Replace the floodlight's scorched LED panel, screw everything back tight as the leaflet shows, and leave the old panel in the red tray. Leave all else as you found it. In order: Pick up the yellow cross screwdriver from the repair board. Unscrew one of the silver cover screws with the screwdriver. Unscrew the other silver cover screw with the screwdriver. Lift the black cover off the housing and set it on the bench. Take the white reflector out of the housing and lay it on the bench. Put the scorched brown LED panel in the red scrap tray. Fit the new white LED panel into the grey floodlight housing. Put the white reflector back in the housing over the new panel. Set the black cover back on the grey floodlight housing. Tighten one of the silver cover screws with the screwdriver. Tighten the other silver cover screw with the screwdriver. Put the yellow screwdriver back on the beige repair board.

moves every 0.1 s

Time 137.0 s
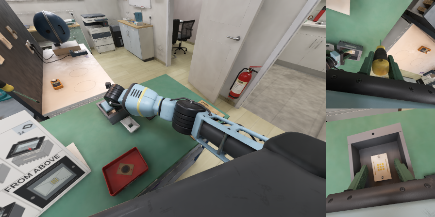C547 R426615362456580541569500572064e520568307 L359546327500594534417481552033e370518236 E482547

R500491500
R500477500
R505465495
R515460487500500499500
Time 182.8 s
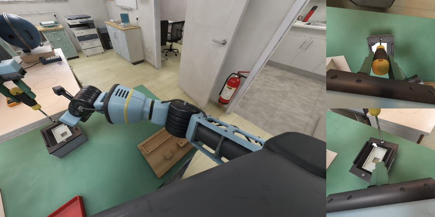C547 R397593322424564509512500599000e514567304 L368567327499600500590501543033e378525253 E482547

L499503499500557499500
L498503499500557499500
L498503500500558499500e499501498
L498503500500557499500
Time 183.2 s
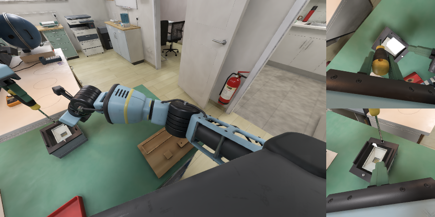C547 R397593322424564509512500599000e514566304 L368567327499600500592501460033e378525252 E482547

L498503501500557499500
L498503501500557499500
L498503501500557499500
L499503501500557499500
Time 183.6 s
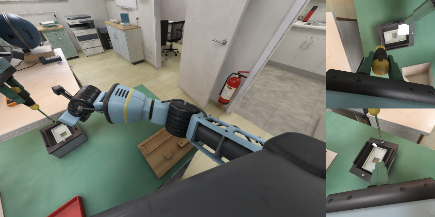C547 R397592322424564509512500599000e514566304 L367567327499600500541500409033e378526252 E482547

L499503501500557499500
L499503502500557499500e502499502
L500503502500557499500
L500501502500544499500
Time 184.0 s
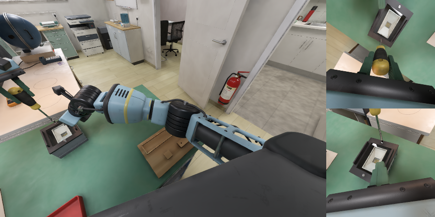C547 R397593322424564509512500599000e514566304 L367567328500600500451500413033e379527253 E482547

L500497501499516500500
L500495499499486500500
L500495498500461500500
L500498498500447500500
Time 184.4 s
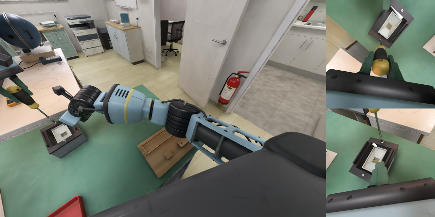C547 R397593322424564509512500599000e514567304 L367566328500600500480500402033e379526254 E482547

L501499499500443501500
L501500499500442501500
L501500499500442501500
L502500499500442500500
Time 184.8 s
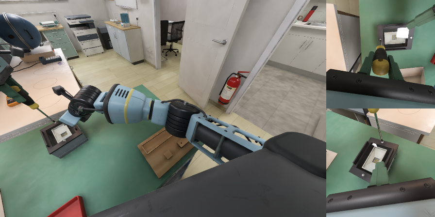C547 R397593322424564509512500599000e514567304 L367566327500600500562500421033e378526253 E482547

L502499499500442500500e499497499
L502500500499442500500
L502500500499442501500
L502499501500442501500
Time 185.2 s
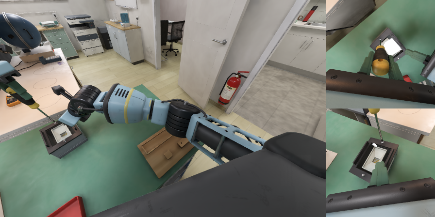C547 R397592322424564509512500599000e514566304 L368565327500600500600500497033e379525252 E482547

L501500501500442501500
L501500501499442500500e503495501
L501500501499442500500
L501499502500442501500
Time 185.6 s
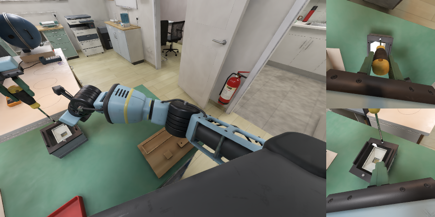C547 R397593322424564509512500599000e514566304 L369565328500600500566500575033e379524253 E482547

L500501501500442501500
L500500501500442501500
L499500501499442500500
L499500502499442500500
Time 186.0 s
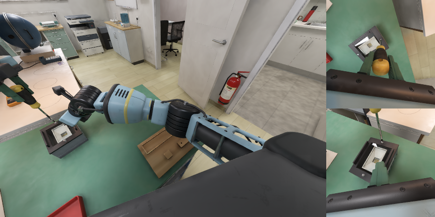C547 R397593322424564509512500599000e514567304 L368566328500600500485500599033e380523253 E482547

L499500501499442501500
L499500501500442501500
L499500501500442501500
L499500500500453500500
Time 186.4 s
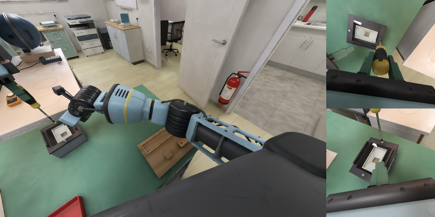C547 R397593322424564509512500599000e514567304 L368566329500600500416500554033e380523254 E482547

L500499500500476500500
L500499500500493500500
hold
L500500500
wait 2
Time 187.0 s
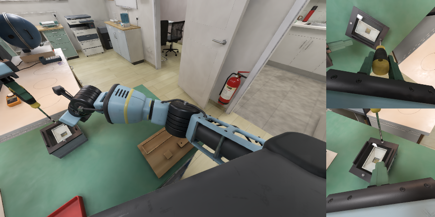C547 R397593322424564509512500599000e514567304 L368566329500600500409500542033e380523254 E482547

L500504500500501500500
L500508500500506500500
L500507500500526500500
L501504500500547499500
